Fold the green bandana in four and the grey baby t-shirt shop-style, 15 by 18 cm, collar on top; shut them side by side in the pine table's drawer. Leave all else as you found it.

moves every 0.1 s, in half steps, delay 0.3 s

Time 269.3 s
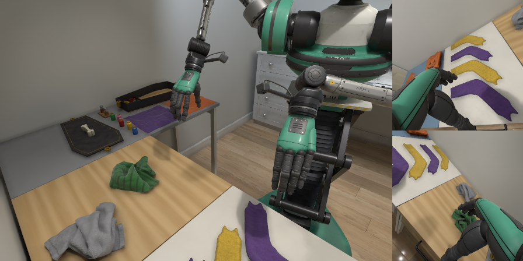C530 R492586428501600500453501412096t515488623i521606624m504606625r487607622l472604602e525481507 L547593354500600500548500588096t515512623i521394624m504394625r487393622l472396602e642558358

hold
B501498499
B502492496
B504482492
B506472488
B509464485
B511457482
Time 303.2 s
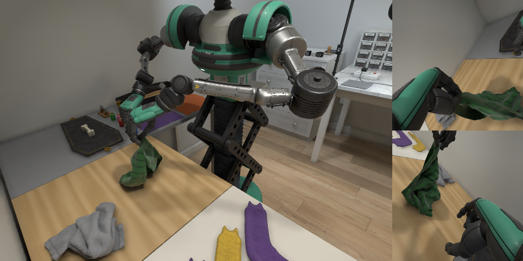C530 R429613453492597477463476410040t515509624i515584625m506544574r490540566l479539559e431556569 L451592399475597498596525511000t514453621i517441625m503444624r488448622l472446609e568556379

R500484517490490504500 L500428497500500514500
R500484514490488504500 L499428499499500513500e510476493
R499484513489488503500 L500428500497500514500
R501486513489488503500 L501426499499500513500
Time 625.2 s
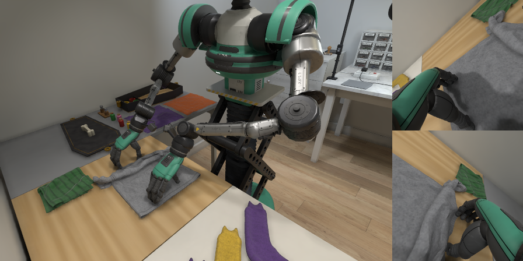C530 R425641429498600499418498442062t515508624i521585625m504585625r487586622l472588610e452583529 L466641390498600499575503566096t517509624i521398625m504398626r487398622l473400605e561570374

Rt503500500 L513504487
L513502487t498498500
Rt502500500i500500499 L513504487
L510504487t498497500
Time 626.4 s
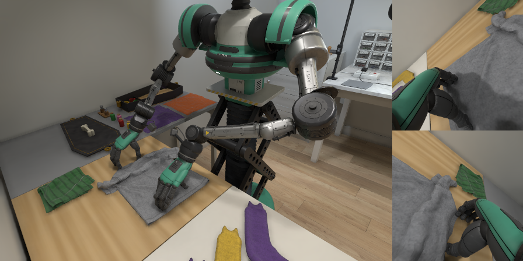C530 R425640429498600499418498442062t515508625i521585625m504585625r487586622l472588610e452583529 L473641383498600498575503566096t513511622i521398625m504398626r487398622l473400605e569567371

Rt500507500i500496500 Lm499499499
Rt501506500m500498500r500497500l500497499
Ri500498500m500497500r500496500l500497500
Rt501503500l500497500
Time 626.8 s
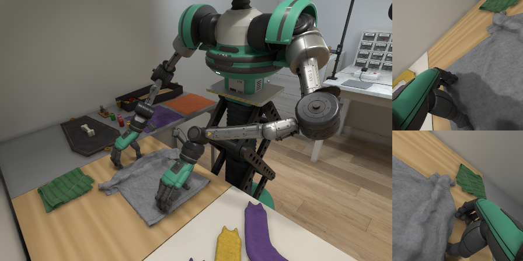C530 R425640429499600499418498442057t515509625i521580625m504583625r487579622l472581610e452583529 L474641382498600498575503566096t514512622i521398625m504398626r487398622l473400605e570567370

Rr500497500
Rm500499500l500498500 Lm500500501
Rt500502500
Rm500499500r500499500 L501500499t501500500
Rl500499500 L503502497
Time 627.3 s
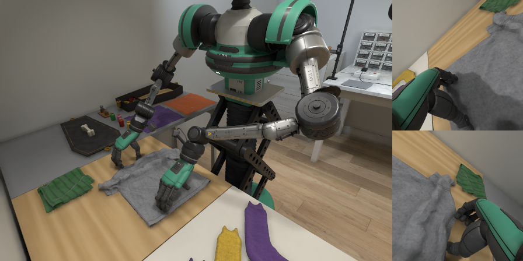C530 R425640429498600499418498443053t515511625i521578625m504580625r487575622l472577609e452583529 L474641382498600498575503566096t514512622i521398625m504397625r487398622l473400605e570567370

Rr500499500 L503502494501502499500t501501500m501500500
Ri500499500 L504502493
L506502491
L508502491t499500500
L508502491500502500500
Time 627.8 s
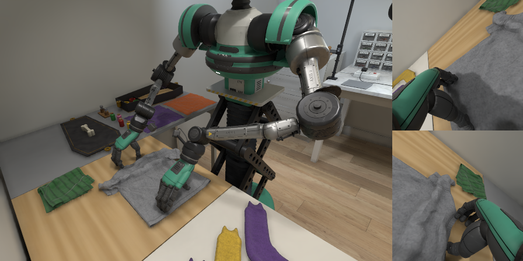C530 R425641429498600498418498443053t515511624i521578625m504579625r487574622l472576609e452583529 L474641382498600498576503565096t515512622i521398625m504398626r487398622l473400605e571567370

L508502491
L507502493500502500500m499500499
L506502491
L506502491500502500500
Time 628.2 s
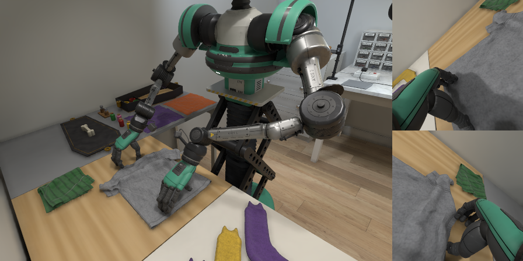C530 R425641429498600498418498443053t515511624i521578625m504579625r487573622l472575609e452583529 L476641380498600499576503565096t515513622i521398625m505397625r487398622l473400605e573566370

L506502491m499500500
L507502493
L506502494t499499500
Lm500500501
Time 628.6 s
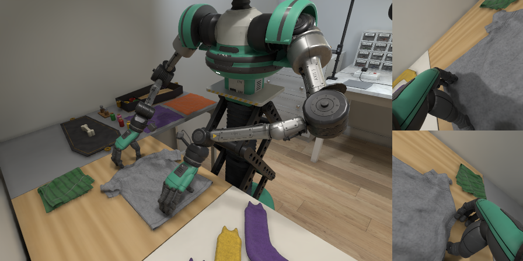C530 R425641429498600498418498443053t515511624i521578625m504579625r487573622l472575609e452583529 L477641379498600498577503564096t515513622i521398625m504398625r487398622l473400605e574565369

L501502496
Lt498499500
Rl500499500
hold
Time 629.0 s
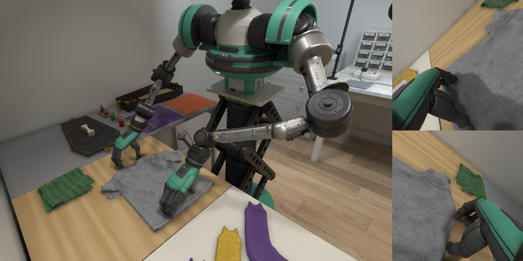C530 R425641429498600498418498443053t515511624i521578625m504579625r487573622l472575609e452583529 L478641378498600499577503564096t515513622i521398625m504397625r487398622l473400605e576565369

L500502500
Lt500495501i500501500m500503500r500502500l500501500
R499504501t501501500i500501500m500501500r500502500l500503500 L500500500t501494503i499500500m500501500r500504500l500502501
R497500503t501500500i500504500m500503500r500508500l500508500 L500496500t501487505i500503501m500503500r500504500
R497494503t500499500i500506500m500505500r500511500l500511500 L499492499500502500500t501482505i500507502m500505501r500503500l499500500
R497488503500500503500t500498500i500506500 L499488499t500481503i500508502e497488494
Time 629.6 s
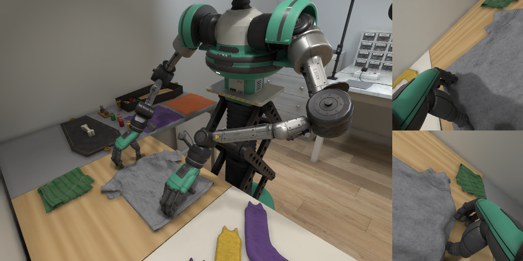C530 R425641429498600498418498443053t515511624i521578625m504579625r487573622l472575609e452583529 L478641377497600498577503564096t514511622i521398625m504398625r487398622l473401605e576565369

R497482503i500503500l500504500 L499484499m500503500
R497478503499500501500t500504500i500497500m500497500r500496500l501498500 L500480500t500492500i500503501m500502500r500501500
R500476506499496501500t500506500i500498500m500499500l501496500 L503480503t500496499i500503500m500502499r500502500l500499500
R506474508500494500500t500511500i500496500m500498500 L507476504499500501500t500513498i500497498m500503500r500504500l500505502
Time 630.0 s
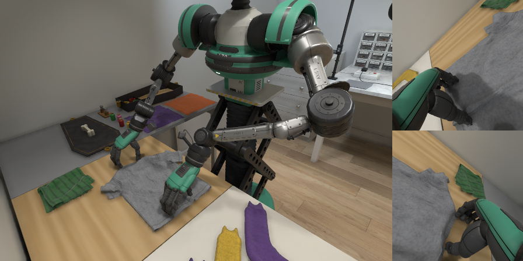C530 R425639429498600499418497443058t515510624i521583625m504583625r487583622l472586609e452582530 L478640377498600499578503563076t515495627i521404627m504403626r488402622l473404607e576564368

R511472517500490500500t500500499i500499500r500499500e486476526 L516472510t500509497i500499497m500508499r500509500l500504502
R520468525500490500500t500505500i500496500m500497500 L528470517t500502498m500510500r500511500
R527468535500488500500t500497500i500499500m500498500 L538470524t500495499i500501498m500505500r500505500l500505501
R531472539500488500500 L545472528t500497500i500506499m500504500r500503500
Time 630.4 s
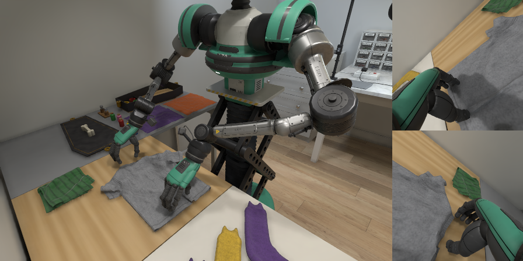C530 R425635430497600498419496441051t515516625i521581625m504582625r487580622l473582610e451580532 L479636378497600498578503563067t515489626i521410628m504405625r488405622l473406607e577562367

R531476542500488500500 L547476529t500497500i500502500
R529482534501490499500 L540486525t500490499i500504500m500504499l499498499
R516492518501494499500 Lt500499500i500503500m500501500r500501500
L506500503t500498500m500501500
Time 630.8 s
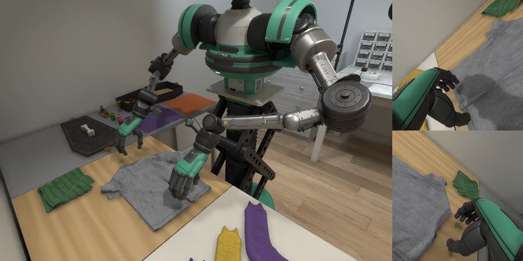C530 R430629437497600498424496435049t515516624i521579625m504580625r487580622l473582609e448574540 L486630382497600498578504563065t515492625i521410626m504414625r488414622l473415610e583559367

L499500499t500505500i500502500m500499501
R500500500i500499500m500499500r500499500l500501500 Lt500501500m500500501l499495499
R506498500t500502500r500497500l500497500 L497502500t500496500i500505500m500505500r500505500l499499498
R511498500t500507500i500496500m500498500 L496506499t500495500l500504499
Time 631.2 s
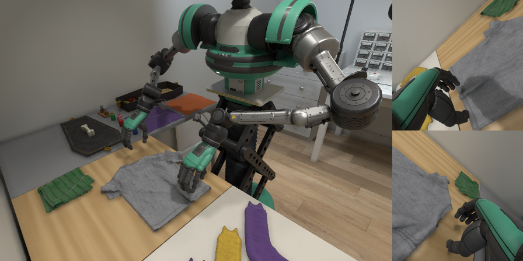C530 R433627441497600498428496431050t515515624i521579625m504580625r487580622l473582609e448570545 L491628385497600498578504563057t515488624i521415626m504416625r488415622l473417611e588558367

R518498498500498500500t500502500i500497500m500497500l500499500 L491510497500498500500i500505500m500505500r500505500l500501499
R527500498500496500500t500505500i500497500l500499500 L487514493t500499500i500501500m500501500r500503500l500503500
R535498498t500498500i500500499 L484518493500498500500t500495500i500503500m500501500
R540498500500496500500i500501500 L483522492500496500500t500499500l500501500
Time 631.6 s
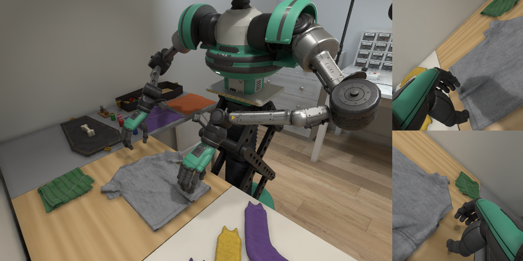C530 R434626441497600498428496431046t515517624i521578626m504579625r487577622l473580609e448571545 L490629385497600498578504563051t515486624i521419626m504420625r488419622l473417610e587559367

R540498500500496500500i500501500 L484522493t500495500i500504500m500503500r500501500l500501500
R540500500500496500500t500501500m500499500r500499500l500501500 L489520494500496500500t500502500i500501500m500501500
R540500500499496499500t500503500i500499500l500499500 L491516497t500502500
R540500503t501508499i500496500m500498500 L493516499
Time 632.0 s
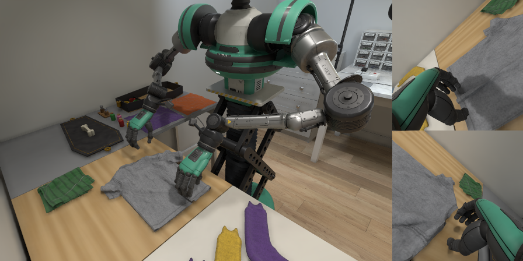C530 R441626441497600498429496430043t515518624i521576625m504576625r487577622l473579609e449572545 L488632383497600498576504564045t515482624i521422626m504422625r488421622l473419610e584561368

R537500505500498500500t500499500i500499500m500499500 L494514500
R537502505t500498500m500501500 L499514501
R534504505m500501500 L500510500
R531504505501498499500 L500510500
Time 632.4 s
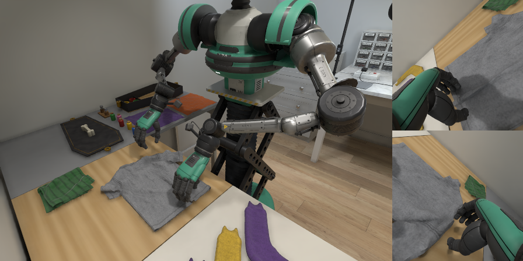C530 R448626441498600497431496428039t515521624i521575625m504575625r488576622l473579609e451574545 L485636383497600498575503566045t515483624i521423626m504423625r488422622l473420610e582563368

R527502504t500499500 L500512500
R521504504500498500500 L500512500
R516504501 L500510500
R511504500 L499508501
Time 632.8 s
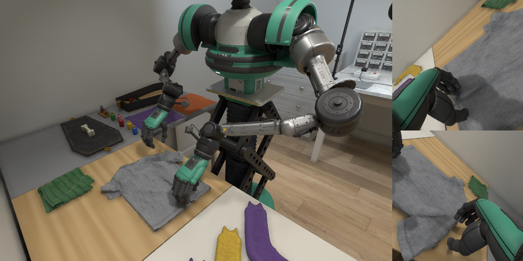C530 R455627442498600497432496427041t515519624i521575625m504575625r488576622l473578609e453576545 L485638383497600498575504566046t515484624i521423626m504423625r488422622l473420610e581564369

R507502499 L499508501
R503502500 L500506500
hold
R500502500
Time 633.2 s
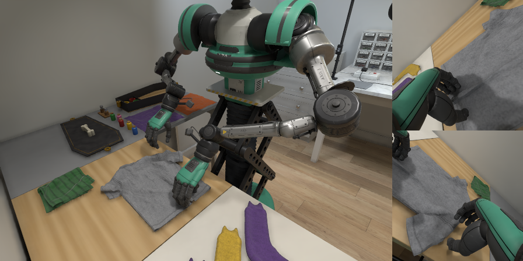C530 R459627442498600497432496427042t515518624i521575625m504575625r488576622l473578609e455577545 L485640383497600498575504566046t515484624i521423626m504423625r488422622l473420610e581565370

hold
Lt502499500
hold
Lt502502500i500497500m500497500r500498500l500498500
L501506501
L503506503t502504501i500497500m500497500r500497500l500497500
L506506506t502506501i500497500m500497500r500496500l500497500
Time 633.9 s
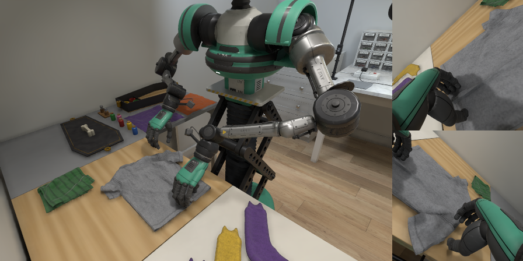C530 R459628443497600497432496427042t515518624i521575625m504575625r488576622l473578609e455577545 L485640383497600498575503566046t514484624i521423626m504423625r488422622l473420610e581565370

L506506506r500497500
L507506504t502510500i500496500m500496500r500496500l500496500
L507508504i500498500m500498500r500498500l500498500
L509508506t501512500i500495500m500495500r500495500l501498500
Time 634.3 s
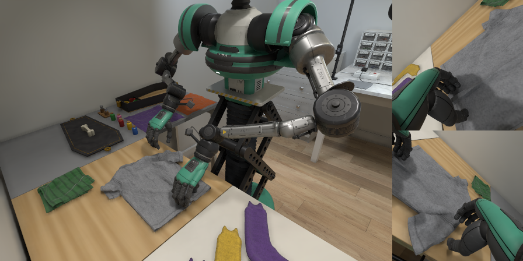C530 R459628443498600497432496427042t515518624i521575625m504575625r488576622l473578609e455577545 L485640383497600498575503566050t515485624i521420626m504419625r488419622l472417610e581565370

L507506507i500497500m500498500r500498500l500498500
L509506506t501512499i500494500m500495500r500495500l500495499
L507508504t501510499i500496500m500496500
Lt500507499
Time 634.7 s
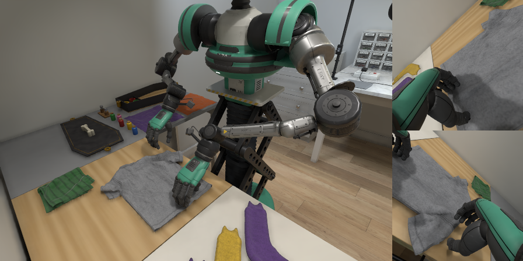C530 R459628443498600497432496427042t515518624i521575625m504575625r488576622l473578609e455577545 L486640384497600498575503566061t516491624i521416626m504416625r488415622l472413610e581565370

hold
Lt499495501i500501500m500502500r500505500l500503500
Lt499487501i500504500m500503500r500506500l500504500
Lt500481501i500507500m500505500l500503500
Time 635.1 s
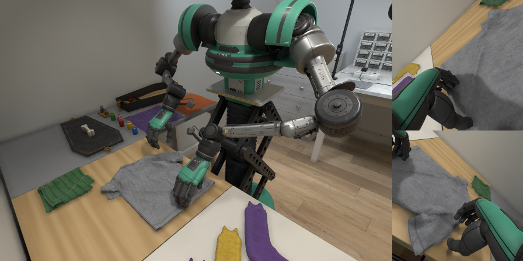C530 R459628443498600497432496427042t515518624i521575625m504575625r488576622l473578609e455577545 L487641384497600498575503566076t516501624i521410626m504411625r488410622l473410609e582565370

Ll499500499
Li500504500m500504500r500503500l499500499
Lt500492500i500503500m500504500r500505500l499502498
Lt500496500m500504500r500506500l499502498
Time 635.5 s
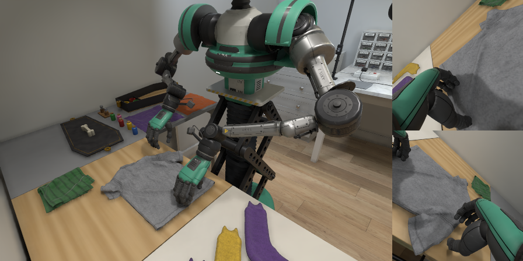C530 R459628443497600497432496427042t515518624i521575625m504575625r488576622l473578609e455577545 L487640385498600499575503566067t515496625i521414626m504414625r488415622l474416611e582565370

Li500502500m500504500r500505500l499503498
Lr500504500
Ll500501500
R501500499 L503504497t500500499i500498500m500498500r500498500l500497500
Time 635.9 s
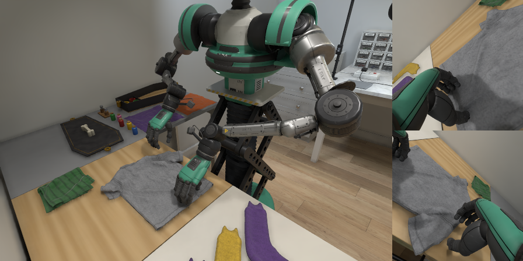C530 R459628443498600497432496427042t515518624i521575625m504575625r488576622l473578609e455577545 L487640385498600499575503566055t515489625i521419626m504419625r488420622l473420610e582565370

R503502497 L503502497t500504500i500493500m500493500r500490500l501494501
R504504499 L501498499t500508500i500491500m500490500r500486500l500488499
R507504499 L501492499t499496500i500504500m500502500r500500499l500497500e499492496
R508506500 L500486500t500491500i500505500m500505500r500507499l500506499
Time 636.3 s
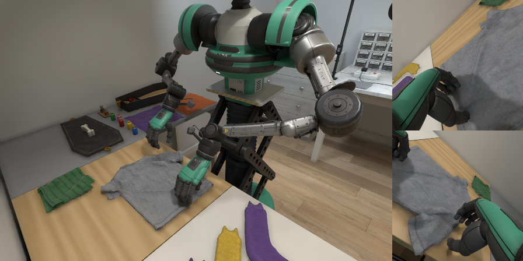C530 R459628443497600497432496427042t515518624i521575625m504575625r488576622l473578609e455577545 L487640385498600499575503566055t515489624i521419626m504420625r488422622l472420609e582565370

R511508500 L501480501t501483498i500508499m500507499l500508500
R511510500 L509478506t501481497i500508499m500506499r500505500l500505500
R513512498500498500500 L516476510t500501500i500501500m500501500r500501500l500501500
R513512498 L527476518500502500500t499509501r500498500l500498500
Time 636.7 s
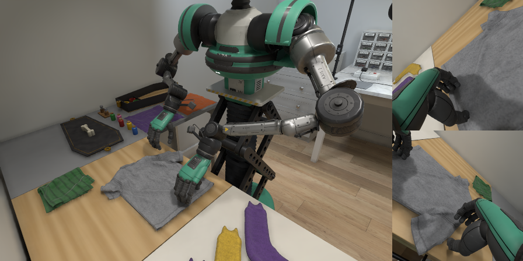C530 R461629442498600497432496427042t515518624i521575625m504575625r488576622l473578609e456578545 L487639385497600498575503566052t515485625i521419626m504419625r488420621l473418609e582564369

R513512498500498500500 L533480524t499503501i500502500m500502500r500502500l500502500
R513510498 L536486527500502500500i500505500m500505500r500505500l500505500
R511510497500498500500 L536494527l500504500
R510510499 L534502528i500504500m500504500r500504500l500504500
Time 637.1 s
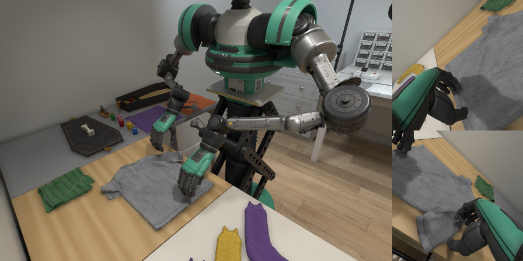C530 R464632442498600497433496426042t515518624i521575625m504575625r488576622l473578609e458580545 L492633388497600498576504565046t515482624i521422625m504421625r488421621l472420609e586562369

R510508499 L533508529t500499500i500501500m499500500
R507508499 L526510522t501493499i500504500m500501500
R504510499 L520512517t501500500i500501500e506500500
R503512500 L510514510t500495499i500504499m500503500
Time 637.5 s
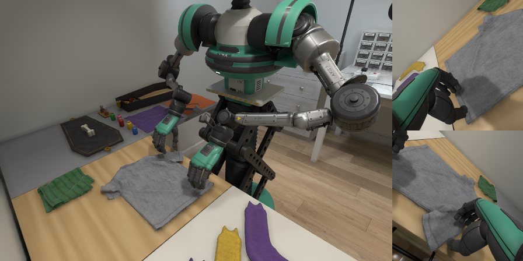C530 R465633442498600497433496425042t515518624i521575625m504575625r488576622l473578609e459581544 L498633393497600498576504565036t515478624i521427625m504427625r488427621l472425609e590562369

R501514501 L503514503t499503501i500499500m500502500
R500512500e497498497 L500514500
R500512500 L500514500
R500510500 L500514500
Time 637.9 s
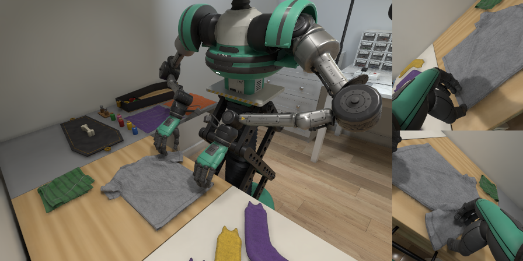C530 R466636441498600497433496425042t515518624i521575625m504575625r488576622l473578609e460582544 L501636396497600498576504565030t516474624i521430625m504428625r488428621l472426609e592562370

R500508500 L500510500t500501500
R500504500
hold
L500500500
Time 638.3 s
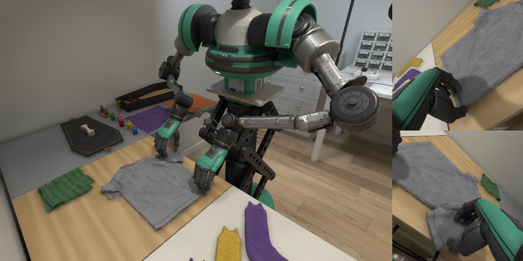C530 R466638441498600497433496425042t515518624i521575625m504575625r488576622l473578609e459582544 L501638396497600498576504565034t515477625i521428625m504429625r488428621l472426609e591563370

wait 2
L500500503t500497499i500501500r500505500l500504500
R501500499 Lt501492499i500503500m500501500r500506500l500506500
R503502497 L500502506t500498500i500501500m500500501r500503500l500503500
R504504496 L499502507t501494499i500503499m500502500r500502500l500503500
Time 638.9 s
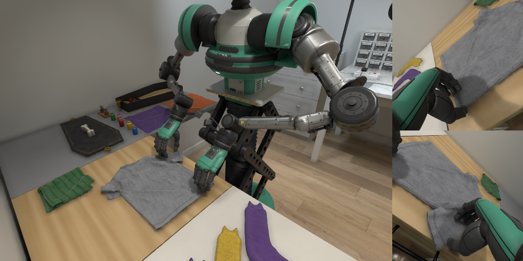C530 R466638441498600497433496425042t515518624i521575625m504575625r488576622l473578609e460582544 L501639396497600498576504565034t515478625i521428625m504429625r488428621l472426609e591564370

R504504496 L499504507t500503500i501500500r500497500l500497500
R503506497499500501500 L499504504
R501506499 L500506503i500499501
R501508501 L500506500
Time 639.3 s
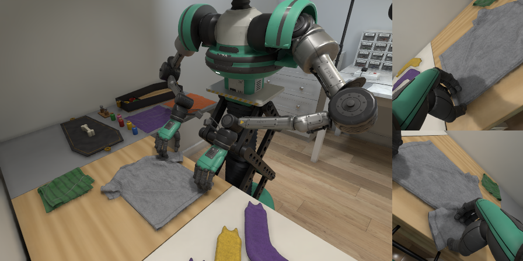C530 R467639441498600497433496425042t515518624i521575625m504575625r488576622l473578609e460583543 L501639397497600498576504565026t516472624i521431625m504430625r488433621l472431609e591564371

R500506500 L500506500
R500508500 L500506500
R500508500 L500506500
R500510503
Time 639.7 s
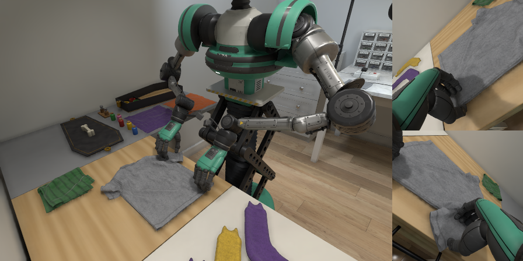C530 R467640440497600496434495425042t515518624i521575625m504575625r488576622l473578609e461583543 L501640397497600498576504565030t515475624i521430626m504431625r488430621l472428609e590565371

R499510501t501500501 L500506500t500500501
hold
Rt502499501
Li500501499
R499510501 Lt500501500
Rt501502500i500499500m500499500r500495500l500496500 Lt500499500i500502499m500501500r500502500l500502500
R496510499t502509499i500495500m500497500r500494500l500494500 L500506497t501496499r500504500l500505500
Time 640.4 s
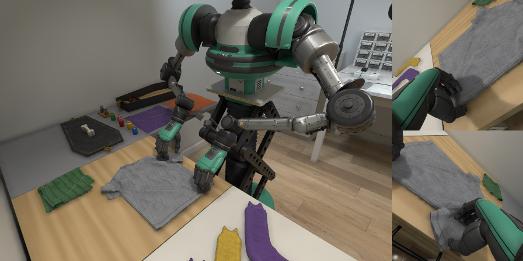C530 R467640440498600497434496425042t514519624i521575625m504575625r488576622l473578609e461583543 L501641397497600498576504565029t515475624i521431626m504431625r488430621l472428609e590565371

R494510497t502516497i500492499m500496499 L499506496t501491498i500504500m500501500r500506500l500506500
R493510496t502518496i500491498m500495498r500497500l500496500 L497506494t502485496i500507499m500503499
R493508496t502515497i500493499m500495499r500496500l500496500 L494506494t502484496i500507499
R494506494i500495499m500495499r500496500l500496500 L496504496i500506498m500503499r500502500l501501500
R496504496t500505499i500496499m500496500r500496500l500496500 L497504497t500494499i500505499m500502500r500502500l500502500
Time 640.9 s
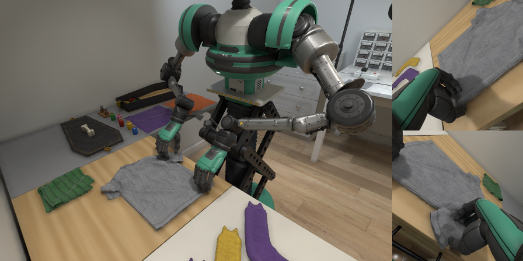C530 R467640440498600497434496425032t515525623i521571625m504573625r488571622l473573609e461583542 L501641397497600498576503565025t515473624i521433625m504432625r488434621l472432609e590565371

R496504496t500504499i500496499m500497500r500496500l500496500 L499502499m500502500r500502500l500502500
R494504497m500497501 L499502499t500497500i500503500r500502500l500502500
R496502496t500502500i500497500r500498500l500497500 L497502497t500497499i500504499m500502500r500503500l500503500
R496502496t500502500i500497501m500498501r500498500 Lt500496499m500503500
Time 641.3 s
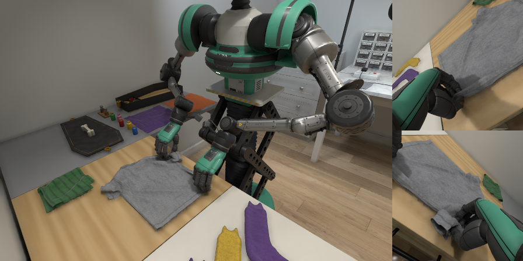C530 R466641439497600496434495425010t516539620i521563623m504566623r488566622l473568610e461584542 L500641396497600498576504565004t517457620i521440623m504436623r488437621l472435609e590566371

R496504496t500503500i500497500r500497500l500497500 L497502497r500502500l500502500
Rt500504499m500498500r500497500l500497500 Li500504499l500502500
Rt500505499i500497500m500498500r500497500l500497500 Lt500495498m500502500r500502500
Li499505499
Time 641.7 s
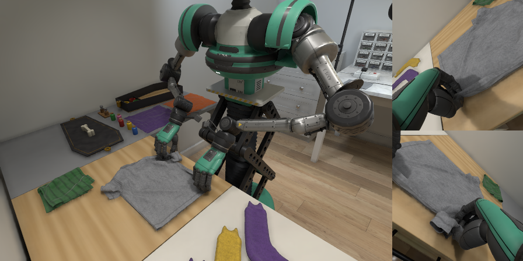C530 R465641438497600496434495425004t516542620i521559623m504562624r488563622l472565610e461584541 L499641396497600498576504565001t517457621i521442623m504439623r488440621l472438609e589566371

Rt500505499r500498500l500498500
Rt500506498i499496499m500498500r500498500l500498500 Ll500501500
R500504500r500498500l500498500 Lt500494498i500505499m500502500r500501500
Rt500505498r500498500l500498500
Rt500504499i500497499
Rt500505498i500496499 Li500505499r500501500l501501500
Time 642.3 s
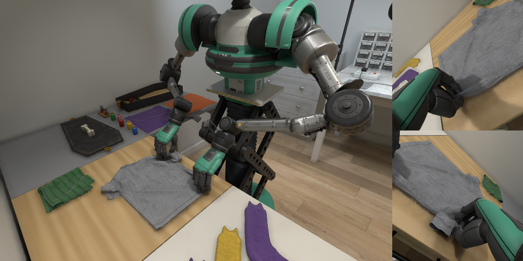C530 R465641438497600496434495425000t516542621i520557624m504559624r488557622l472559610e461584541 L499641396497600498576504565000t517457621i520442624m504441624r488443621l472441609e589566371

R497504500t501507498m500498500 L499504499t500493498
R496504499i500495499 L497504497i500506498m500502499
Rr500499500l500499500 Lt500492497r500501500l500501500
Rt501508497i500494498m500498499 Li500506498m500502500
Rt501509497m500497499r500498500l500498500 Ll500501500
Lt500492497
Lt500491497i499507498m500502499
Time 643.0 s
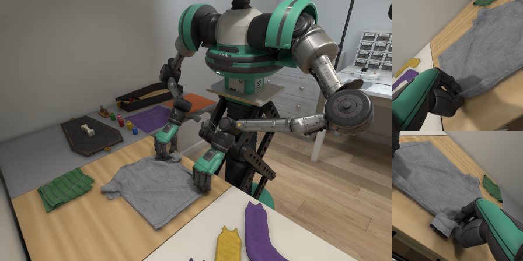C530 R465641437497600496434495425000t516543622i521557624m504557624r488555622l472556610e460584540 L499641396497600498576504565000t517457622i521442624m504442624r488445621l473443609e589566371

Ri500494498
Lr500501500l500501500
hold
Lm500502500
R500502500501500499500 L500502497500500497500
R499498499503500497500t500509496 L500498497501500496500
R497492497506500494500i499493498 L499494499504500496500t500490496i500508497m500503499
R496486496508500494500 L499488499507500493500r500501500
R494478494511500491500 L497484497510502490500l500501500
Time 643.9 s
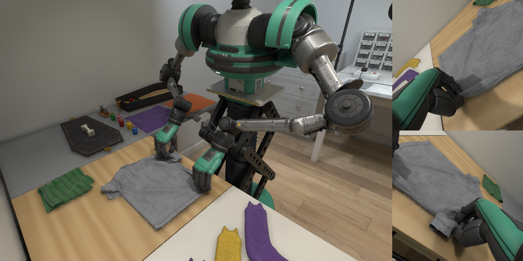C530 R465641437497600497434496425000t517543622i521557624m504556624r488554622l472556610e460584540 L499641395498600498576503565000t517457622i520442625m504443624r488446621l473444609e589565371

R494476494514500489500r500499500 L494482494510502487500
R491474492515502484500 L493484493513500484500
R489478489517502483500 L491486492514498483500
R486478486518500484500 L490486490515500482500
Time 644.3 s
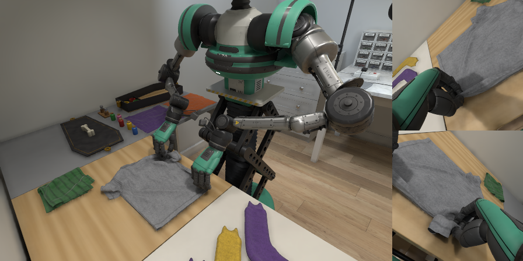C530 R464638437502600503434504425000t516543622i521557625m504556624r488554622l472556609e459584538 L498638395503600503576496564000t517457622i521442625m504443624r488447621l473444609e588564370

R486480486517500486500 L490488490515500482500
R484480485517502486500 L490490490514498483500e473486490
R482482485515502484500 L490492493513498484500
R481482482514502486500 L489492492514498486500
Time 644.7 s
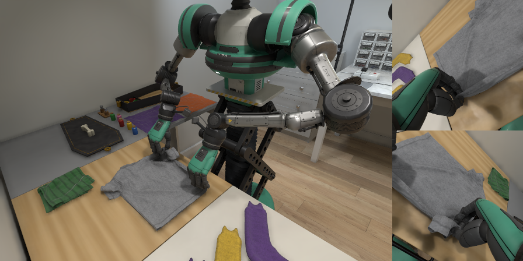C530 R462633435513598515435520427000t516543622i521557625m504556624r488553622l472556609e456585532 L497636394515598512575481563000t517457622i521442625m504443624r488447621l473445609e585562368

R480486483515502487500 L490494490515498484500
R480492480517502486500 L489496489514498483500
R479496479515502484500 L489498489514500483500
R477500480515502484500 L489500489514498483500
